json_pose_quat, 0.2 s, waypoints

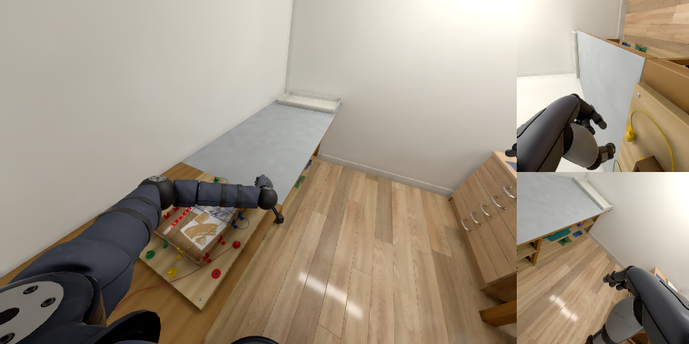R 460 -309 1279, 0 0 -100, 100 0 0, 96, tips 15 -12 123, 21 106 124, 4 106 125, -13 107 122, -28 104 102. L 631 223 883, 25 70 -66, -95 33 -1, 13, tips 15 -27 124, 15 -67 126, 6 -43 74, -9 -40 66, -21 -40 59. Base. Head 20 40. Camera 130 29 1443, 72 26 -64, 34 -94 0
{"right": {"position": [0.460, -0.309, 1.279], "rotation": [0.000, -0.707, -0.707, 0.000], "gripper": 0.096, "thumb": [0.015, -0.012, 0.123], "index": [0.021, 0.106, 0.124], "middle": [0.004, 0.106, 0.125], "ring": [-0.013, 0.107, 0.122], "little": [-0.028, 0.104, 0.102]}, "left": {"position": [0.631, 0.223, 0.883], "rotation": [0.337, -0.531, 0.741, 0.234], "gripper": 0.013, "thumb": [0.015, -0.027, 0.124], "index": [0.015, -0.067, 0.126], "middle": [0.006, -0.043, 0.074], "ring": [-0.009, -0.040, 0.066], "little": [-0.021, -0.040, 0.059]}, "base": [0.000, 0.000, 0.000], "head": [0.347, 0.698]}

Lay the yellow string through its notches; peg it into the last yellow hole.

{"left": {"position": [0.629, 0.231, 0.872], "rotation": [0.361, -0.502, 0.747, 0.244]}}
